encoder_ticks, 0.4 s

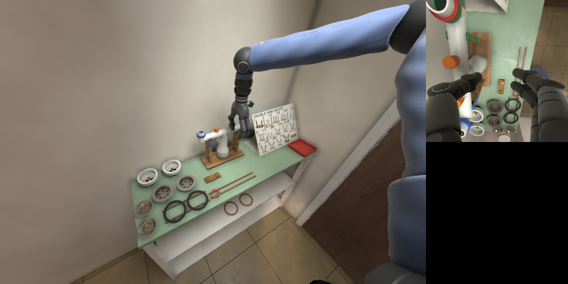R joints 123 36 -123 104 -72 21 -47, 777 -238 274, 2 0 -100, -94 -35 -2, 61, tips 0 -43 177, 15 41 178, -15 41 178. Torso joints 729. Base. Head -8 38. Camera 142 -18 717, 78 -10 -62, -13 -99 0
3447,2461,652,3231,1231,2285,1516,61,0,-43,177,15,41,178,-15,41,178,729,0,0,2048,1961,2480

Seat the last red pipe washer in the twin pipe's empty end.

3390,2453,667,3353,1278,2202,1653,62,0,-43,177,15,42,178,-15,41,178,730,0,0,2048,1962,2480
